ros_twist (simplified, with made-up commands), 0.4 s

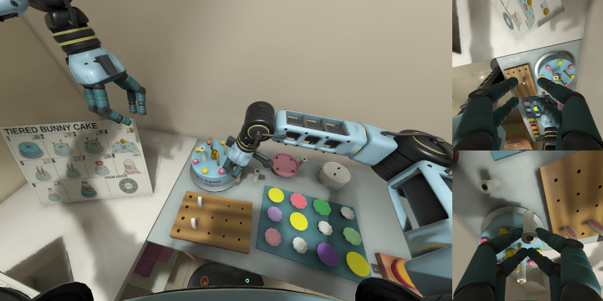R 428 -29 157, 13 22 -97, -87 50 0, 15, tips 19 -13 131, 19 18 131, -19 6 131, -19 -6 130. L 443 232 362, -8 -16 -98, 89 -46 0, 29, tips 19 23 131, 19 -22 131, -19 -22 131, -19 23 131. Base. Camera 132 0 579, 66 -1 -75, -1 -100 0

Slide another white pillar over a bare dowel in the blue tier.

right_twist: {linear: {x: 0.100, y: 0.103, z: 0.138}, angular: {x: 0.00, y: 0.00, z: 0.00}}
right_gripper: {position: 0.000}
right_thumb: {thumb_x: 0.000, thumb_y: 0.004, thumb_z: -0.002}
right_index: {index_x: 0.000, index_y: -0.007, index_z: -0.003}
right_middle: {middle_x: 0.000, middle_y: -0.003, middle_z: -0.002}
right_ring: {ring_x: 0.000, ring_y: 0.005, ring_z: -0.005}
left_twist: {linear: {x: 0.001, y: 0.001, z: 0.000}, angular: {x: 0.00, y: 0.00, z: 0.00}}
left_gripper: {position: 0.029}
left_thumb: {thumb_x: 0.000, thumb_y: 0.000, thumb_z: 0.000}
left_index: {index_x: 0.000, index_y: 0.000, index_z: 0.000}
left_middle: {middle_x: 0.000, middle_y: 0.000, middle_z: 0.000}
left_ring: {ring_x: 0.000, ring_y: 0.000, ring_z: 0.000}
cmd_vel: {linear: {x: 0.000, y: 0.000}, angular: {z: 0.000}}
